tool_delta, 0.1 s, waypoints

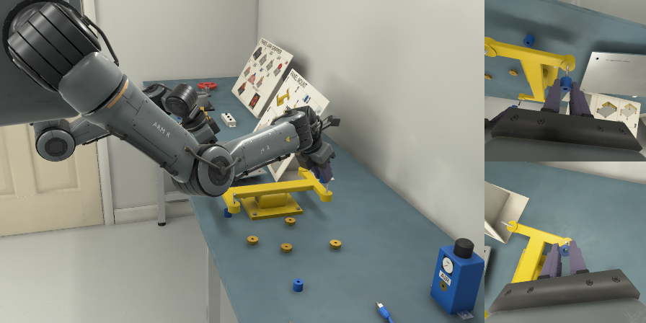R 231 576 1233, 40 84 38, 69 0 -73, 20. L -53 579 1330, 47 87 15, -30 0 95, 21. Base. Camera 708, 1 40 92, 100 -2 0

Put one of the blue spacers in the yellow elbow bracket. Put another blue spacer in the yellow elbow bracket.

R508501505500500500480 L505500509501500501479 B500500500
